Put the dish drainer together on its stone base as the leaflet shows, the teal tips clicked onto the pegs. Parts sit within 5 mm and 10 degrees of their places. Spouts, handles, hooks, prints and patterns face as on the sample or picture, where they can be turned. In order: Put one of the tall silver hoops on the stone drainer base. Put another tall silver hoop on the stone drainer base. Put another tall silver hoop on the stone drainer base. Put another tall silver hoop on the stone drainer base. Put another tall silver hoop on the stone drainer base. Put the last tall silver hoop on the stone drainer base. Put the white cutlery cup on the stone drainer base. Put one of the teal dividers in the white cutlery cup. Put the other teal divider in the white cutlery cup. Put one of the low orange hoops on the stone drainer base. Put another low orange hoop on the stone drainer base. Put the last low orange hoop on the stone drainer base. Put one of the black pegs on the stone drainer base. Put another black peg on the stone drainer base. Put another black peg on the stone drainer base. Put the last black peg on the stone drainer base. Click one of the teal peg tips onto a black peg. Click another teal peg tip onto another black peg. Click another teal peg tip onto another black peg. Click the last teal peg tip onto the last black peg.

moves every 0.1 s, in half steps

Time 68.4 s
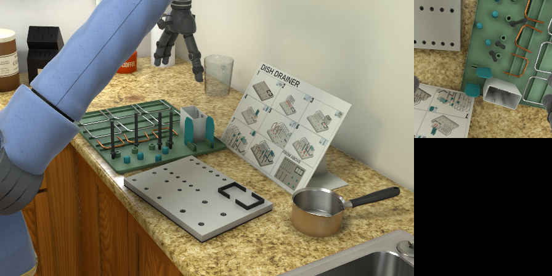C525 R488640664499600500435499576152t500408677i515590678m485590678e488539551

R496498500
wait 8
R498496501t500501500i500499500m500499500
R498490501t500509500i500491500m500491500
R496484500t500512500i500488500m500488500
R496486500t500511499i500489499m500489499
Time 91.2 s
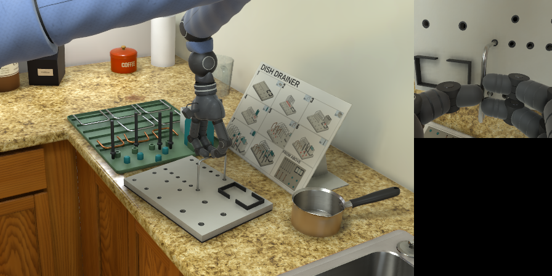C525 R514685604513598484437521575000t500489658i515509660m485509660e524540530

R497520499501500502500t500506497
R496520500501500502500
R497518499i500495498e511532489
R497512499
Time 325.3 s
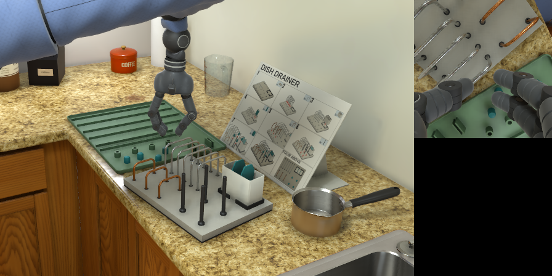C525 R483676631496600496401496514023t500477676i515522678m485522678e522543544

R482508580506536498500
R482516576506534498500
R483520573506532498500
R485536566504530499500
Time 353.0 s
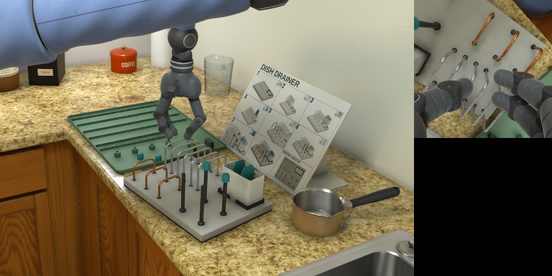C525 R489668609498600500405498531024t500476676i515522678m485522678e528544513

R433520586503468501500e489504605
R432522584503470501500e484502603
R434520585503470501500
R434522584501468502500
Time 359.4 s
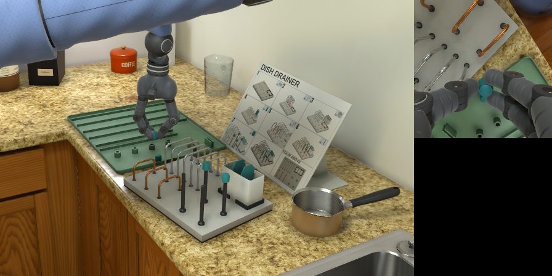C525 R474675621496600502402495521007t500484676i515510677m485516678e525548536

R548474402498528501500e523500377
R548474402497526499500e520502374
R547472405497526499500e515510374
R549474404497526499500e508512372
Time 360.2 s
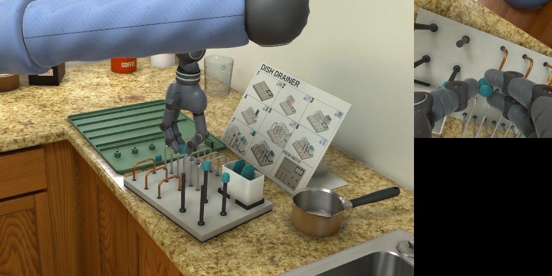C525 R495665580496600503418495558007t500484676i515511677m485516678e528552481

R547474407497526499500e479532375
R546478409498526501500
R541484418498522501500
R535494429497520499500
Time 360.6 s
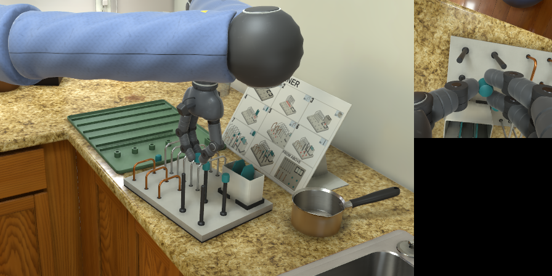C525 R505662561496600504430494571007t500484676i515511677m485516678e523560456

R527506447497516499500
R520516462497512499500
R510522477t500505498i500498499m500493497
R504524488499504498500t500504499i500499500m500494498
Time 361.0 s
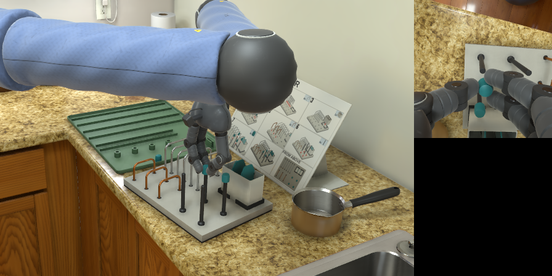C525 R509666554496600503435495576007t500484676i515511677m485516678e520566446

R500520496
R497514497
Rt500505498
hold
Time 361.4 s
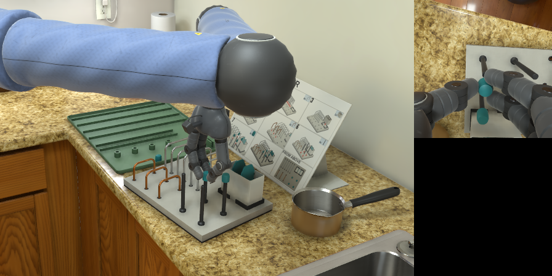C525 R509669553497600503436495577007t500484676i515511678m485516678e519567445

R498496501
hold
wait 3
R496496501
hold
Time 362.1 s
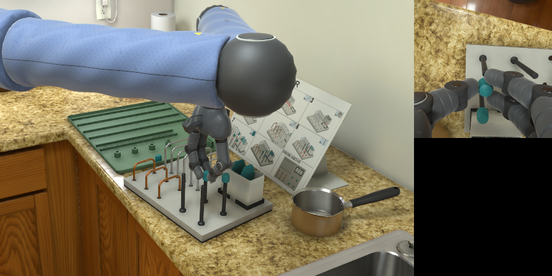C525 R509669553497600503436495577007t500484676i515511678m485516678e519567446

hold
hold
R489502494
R483506489501500502500
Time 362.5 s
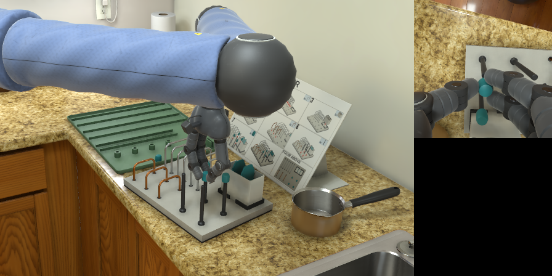C525 R508669553497600503436495577007t500484676i515511678m485516678e519568445

R486508492
R492508497
R496510500
R498512501e498496501
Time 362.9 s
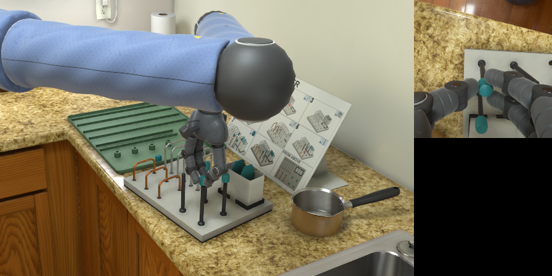C525 R507672552496600504436495577007t500484676i515511678m485516678e519569444

R498512501e499498503
R496510501500500500500
R495508498
hold
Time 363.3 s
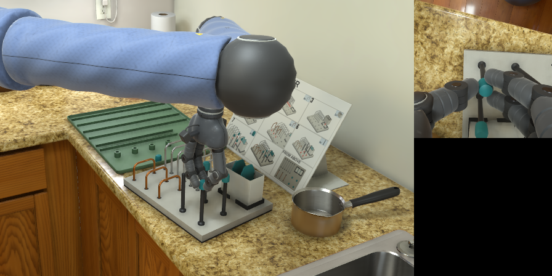C525 R507674552496600503436495577007t500484676i515511678m485516678e519568445

hold
hold
R496500500t500502499i500499500m500497499
R496504501t500500501i500499500m500499500
R498508501t500499500i500502500m500502500
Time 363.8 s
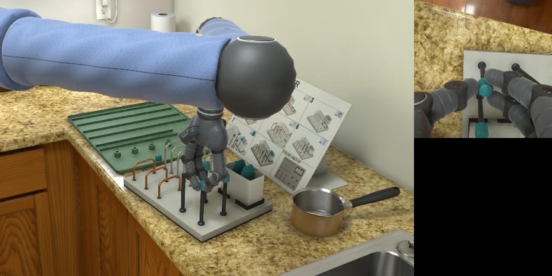C525 R507675552496600503436495577008t500483677i515511678m485516678e519568445

R498506501t500498500i500503500m500503500
Rt500496499i500505500m500504500
R496500500i500504500m500503500
Rt500498500i500506500
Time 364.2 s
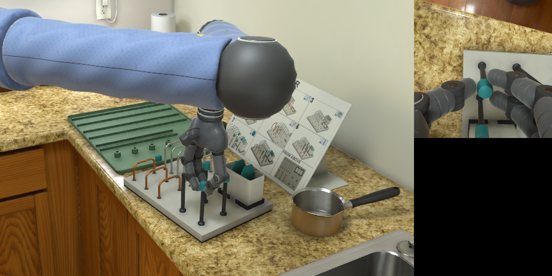C525 R507676552496600503436495577016t500479676i515515678m485520678e520568446

hold
hold
R497484499
R497472499
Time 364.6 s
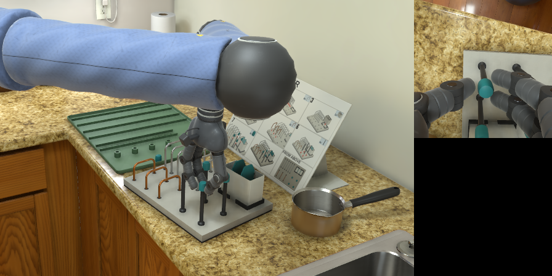C525 R507676552496600503436495577019t500479677i515519678m485521678e519568445

R496468500m500499499
R494472502t500504500i500497500m500495499
R489478511496500495500t500505500i500496500m500495500
R485486517493500492500t500505500i500496500m500496500
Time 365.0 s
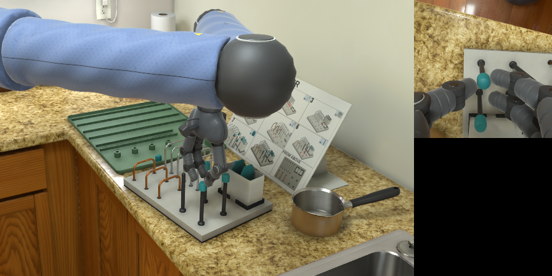C525 R507671553496600504436495577015t500481677i515518678m485518678e520567446

R486492514t500505500i500496500m500496500
Rt500505500i500496500m500495500
R497498499t500505500i500496500
Rt500505500i500496500m500495500
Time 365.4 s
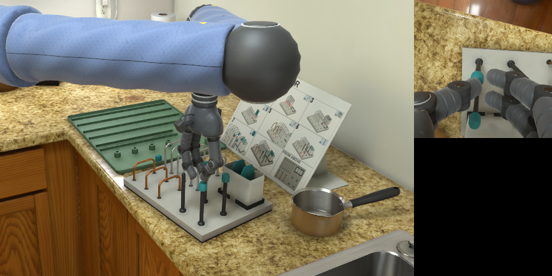C525 R506670555499600500436499577002t500488677i515513678m485512678e522565451

R497500499t500504500i500496500m500495500
R496502500i500496500m500495500
R496504501i500499500m500499500
R497508499t500505498i500497499m500497499
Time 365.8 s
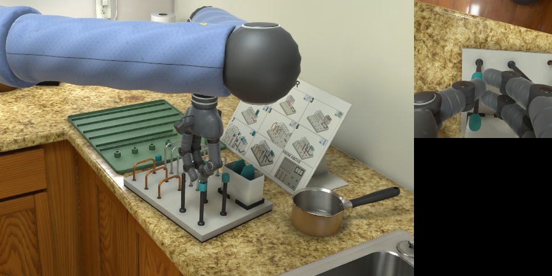C525 R506670555499600500436499577000t500492676i515509678m485508678e522565451

R502514493t500507497i500495498m500495498
R505522485m500494497
R505530485
R501532491
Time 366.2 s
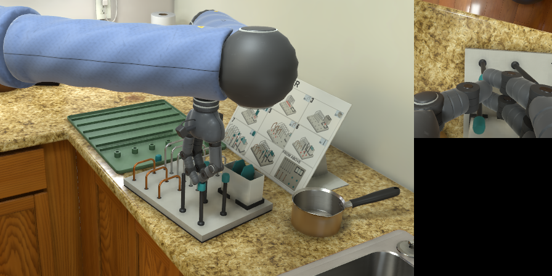C525 R507672553500600501436499577000t500500671i515509678m485509678e521566449

R499532496
Rm500493498
hold
hold
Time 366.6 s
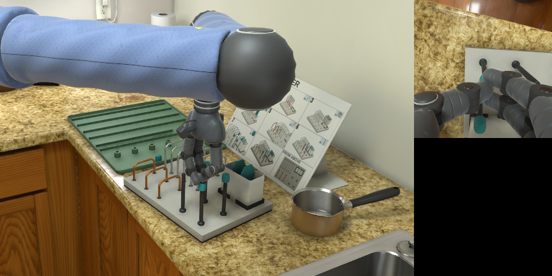C525 R507672553500600501436499577000t500501671i515509678m485509677e521567449

R494520496e500498504
R492508497
R492494501
R490480502
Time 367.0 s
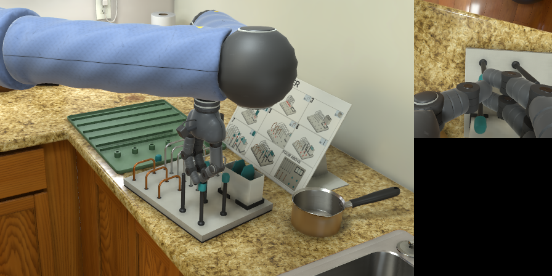C525 R507672553499600501436499577000t500499673i515508678m485508678e521566449

R492470501
R494466500
R494470500
R494476500e497492499
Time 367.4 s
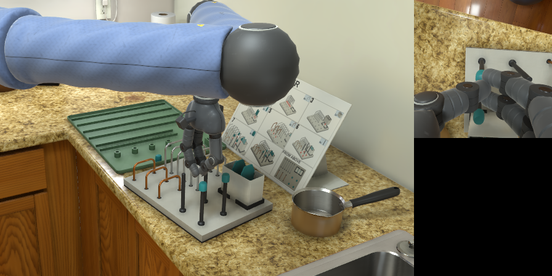C525 R506666553499600501436499577000t500498673i515508678m485508678e521564449

R495472504498498501500e499480498
R495468508498496501500e500476506
R491466521500494500500t500496502i500500499m500499499e502472516
R483470534500490500500t500485503i500508500m500509500
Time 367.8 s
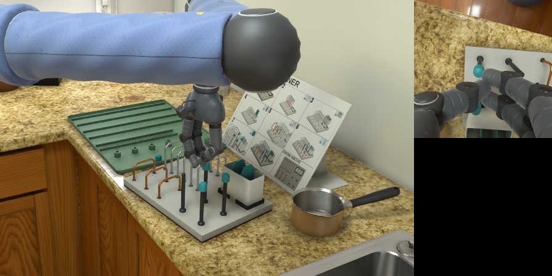C525 R506660556499600500434499575000t500498673i515508678m485508678e521559451

R477480552500482500500t500479503i500514500m500514500
R472494567500478500500t500482502m500513501
R469504581500474500500t500491501
R466510588501470502500m500503500e517462600
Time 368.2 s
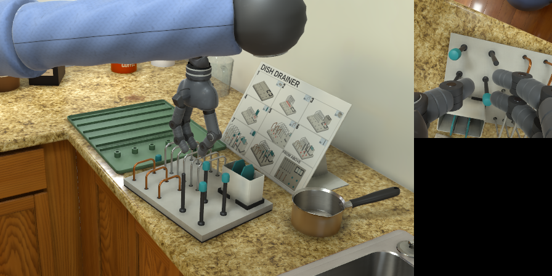C525 R501659569499600500423500564021t500477677i515521678m485521678e525550468

R461514594501468502500e515466606
R460516597503468501500e510474610
R461518599503468501500e508482610
R463516598503466501500e504486610
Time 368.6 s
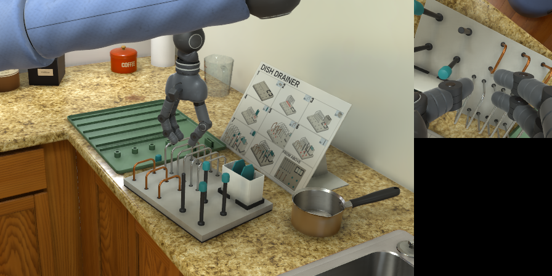C525 R493663590498600499410499544023t500477677i515522678m485522678e527542494

R463516598503466501500e499490608
R461516599503468501500e494496607
R461516599503468501500e492498606
R461516599503468501500e487500606
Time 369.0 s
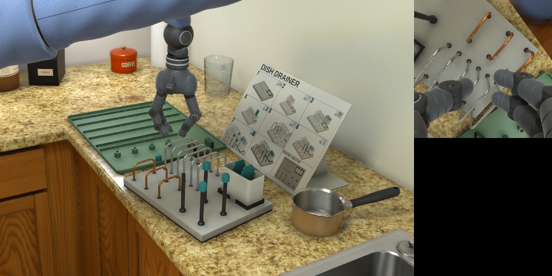C525 R487666608497600499403498525023t500477677i515522678m485522678e526539520

R463518598503468501500e484504603
R462524596503468501500e481510600
R466534590503470501500e479518596
R467544581503472501500e479524590
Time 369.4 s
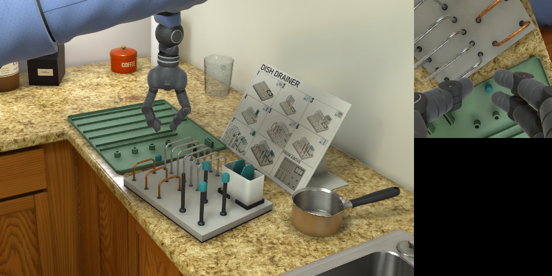C525 R478673631496600499400496498023t500477677i515522678m485522678e521540543

R473556568503476501500
R479568555502482499500
R485574538502488499500
R488572524504492499500
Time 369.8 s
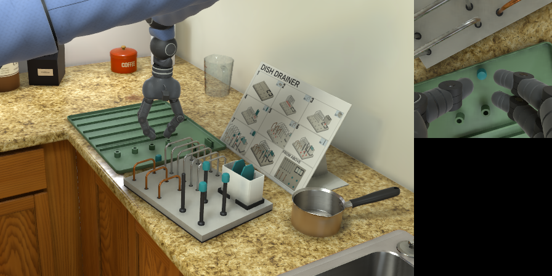C525 R474687644496600498401496484023t500477677i515522678m485522678e517548559

R494558511504496499500e498538522
R497546503502498499500
R498528501
R497516499
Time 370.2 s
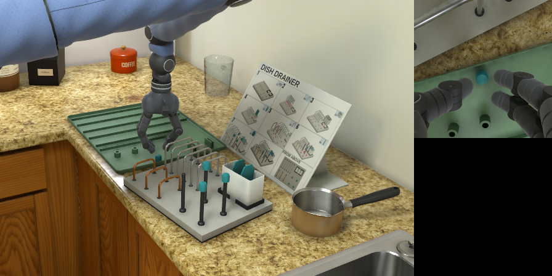C525 R473698646496600499402496482023t500477677i515522678m485522678e516554563

hold
hold
hold
R497506499
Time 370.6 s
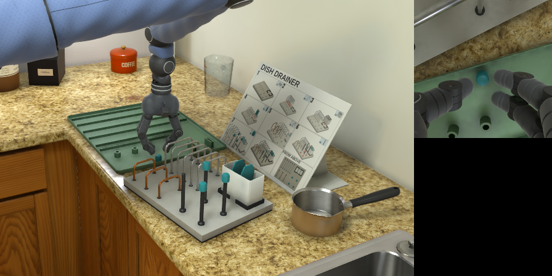C525 R473699646496600499402496482023t500477677i515522678m485522678e517555563

R500516500
R500524500
R498526501
R496522500
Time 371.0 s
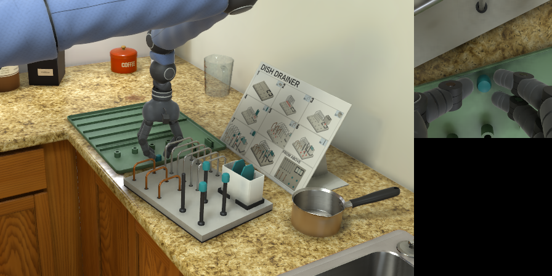C525 R474704646496600499402496482023t500477677i515522678m485522678e517559564

R496514500
hold
hold
Rt500505500i500496500m500496500
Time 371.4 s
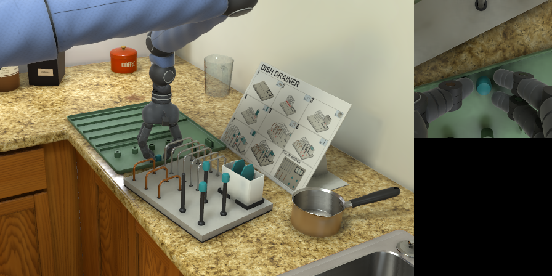C525 R474706646496600499402496482023t500477677i515522678m485522678e517560565

Rt500506500m500495500
Rt500506500i500496500m500495500
R497498499t500506500i500496500m500495500
Rt500506500i500496500m500495500
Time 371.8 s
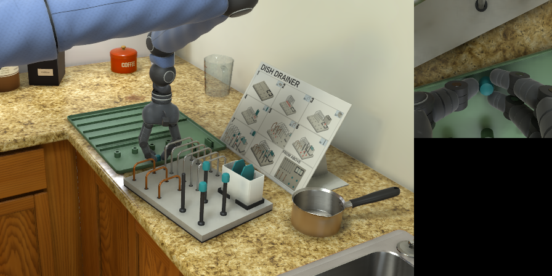C525 R474706646496600499402496482010t500484677i515517678m485517678e517560565

Rt500501500i500496500m500499500
Rt500502499i500499500m500498499
Rt500505497i500497499m500495498
Rt500509496i500496498m500493497
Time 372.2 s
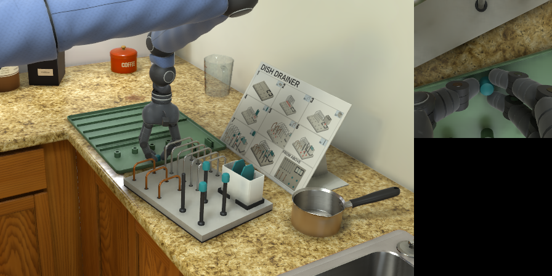C525 R474706646496600499402496482009t500485677i515516678m485516678e517560565

Ri500495497
Ri500495498
hold
Rm500493498
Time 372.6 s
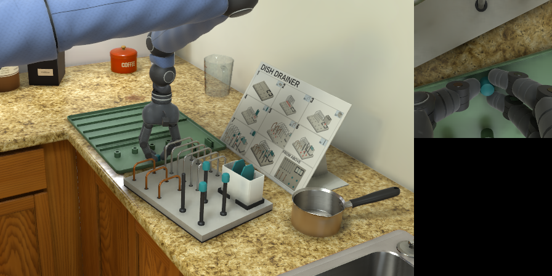C525 R474706646496600499402496482008t500486676i515516677m485516678e517560565

hold
hold
R497488499
R497478499
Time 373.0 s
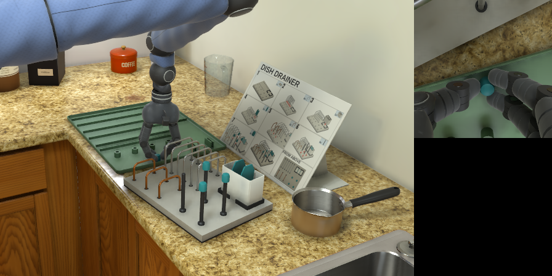C525 R474705646496600499402496482008t500486676i515516678m485516678e517560564

R499460496e501478491
R500444494500502500500e504468481
R501426487500506500500e509458467
R503416475500510500500e512458454
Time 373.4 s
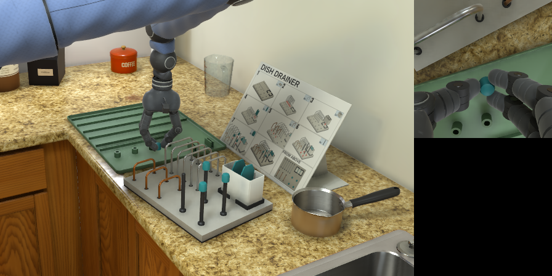C525 R474692644496600500401496484008t500486676i515516678m485516678e518553560

R510410460500516500500e515456440
R514416447498520501500e517458429
R517428433498526501500e521468417
R520442424498530501500e524480407
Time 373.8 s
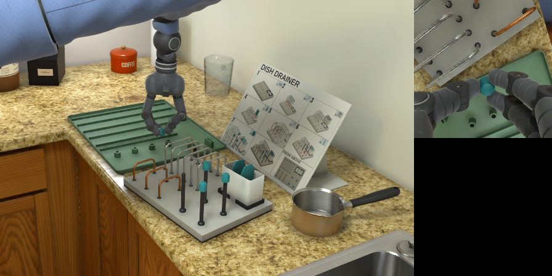C525 R478676632496600501400496501008t500486676i515516678m485516678e521543545

R524456413498532501500e524486401
R525466409498534501500
R524472407498536501500
R525474409498536501500
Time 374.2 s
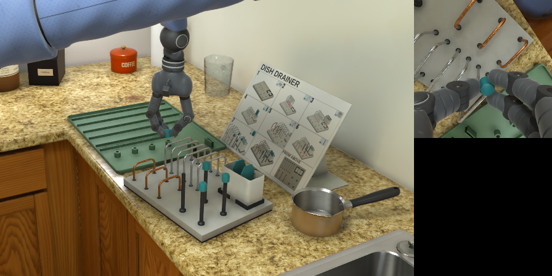C525 R484669613496600502404495526008t500486676i515516678m485516678e526542522

R526476406498536501500
R525476409498536501500e508510388
R524476407498538501500e503510385
R525476409498536501500e498516385
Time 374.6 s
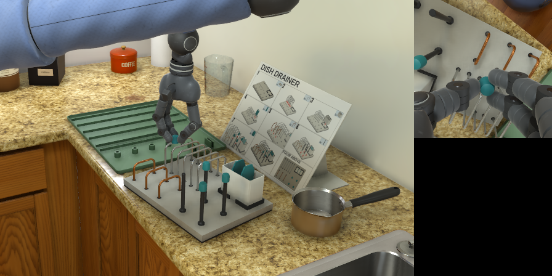C525 R490664593495600503414495551008t500486676i515516678m485516678e528544498

R525478409498534501500
R522480414497534499500
R519486422497532499500
R517496433498526501500
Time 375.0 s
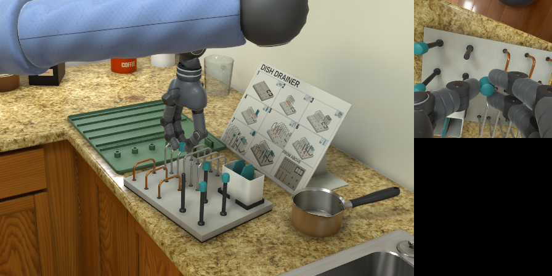C525 R495661575496600504429495570008t500486676i515516678m485516678e526550474

R513508450498520501500
R509518462497514499500
R505524479499508498500e495514476
R500524489499504498500e499512486
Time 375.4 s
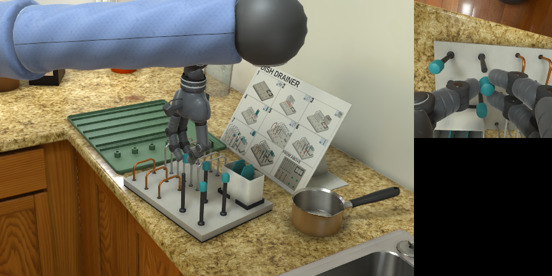C525 R497666568496600504435495576008t500486676i515516678m485516678e525555465

R498518494e500510494
R497512497
R498504501
R496500500
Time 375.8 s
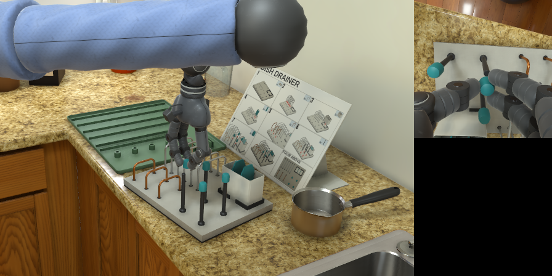C525 R497669568497600503436495577008t500486676i515516678m485516678e525555465

hold
hold
R490500495502502499500
R484504491504502500500
